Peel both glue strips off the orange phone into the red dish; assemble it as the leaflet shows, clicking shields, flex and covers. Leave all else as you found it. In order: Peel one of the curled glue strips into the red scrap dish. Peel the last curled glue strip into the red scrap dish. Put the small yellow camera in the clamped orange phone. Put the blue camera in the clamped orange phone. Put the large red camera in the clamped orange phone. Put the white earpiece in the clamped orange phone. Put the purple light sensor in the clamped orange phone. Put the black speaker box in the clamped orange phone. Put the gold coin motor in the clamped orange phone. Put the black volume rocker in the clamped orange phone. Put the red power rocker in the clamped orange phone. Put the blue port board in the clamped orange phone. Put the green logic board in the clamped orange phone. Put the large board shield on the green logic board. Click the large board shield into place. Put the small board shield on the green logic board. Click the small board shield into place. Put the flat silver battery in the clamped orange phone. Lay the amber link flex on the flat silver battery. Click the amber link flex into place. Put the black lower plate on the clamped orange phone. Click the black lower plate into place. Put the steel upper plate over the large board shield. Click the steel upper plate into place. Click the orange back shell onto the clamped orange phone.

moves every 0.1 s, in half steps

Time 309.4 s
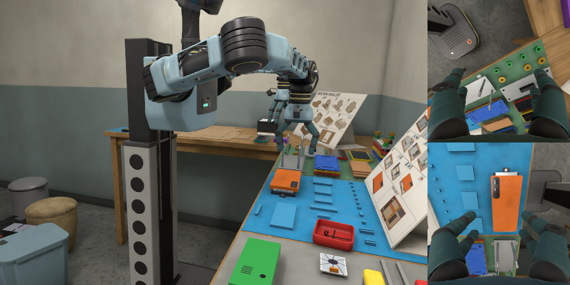C513 R562550464499600500406499534074t519455631i519545631m481545631r481455631e513484405 L575542570500600500576500565112t519566631i519434631m481434631r481566631e521485624

hold
hold
hold
hold
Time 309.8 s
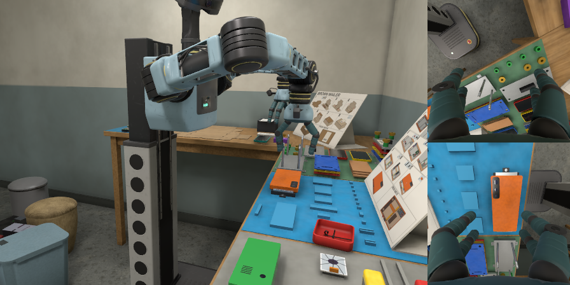C513 R562550464499600500406499534074t519455631i519545631m481545631r481455631e513484405 L575542570500600500576500565112t519566631i519434631m481434631r481566631e521485624

done
